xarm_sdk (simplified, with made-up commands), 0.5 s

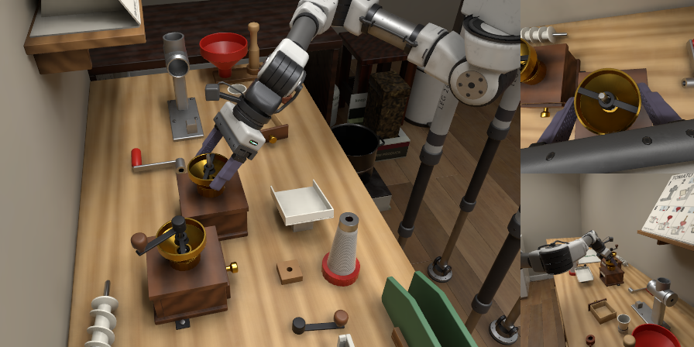R 816 -97 137, 64 -6 -77, -8 -100 0, 81. Camera 1043 549 714, -35 -67 -66, -89 46 0
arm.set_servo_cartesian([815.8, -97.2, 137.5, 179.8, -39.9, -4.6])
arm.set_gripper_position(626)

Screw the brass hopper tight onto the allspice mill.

arm.set_servo_cartesian([815.7, -97.2, 136.5, 179.8, -39.9, -4.6])
arm.set_gripper_position(757)
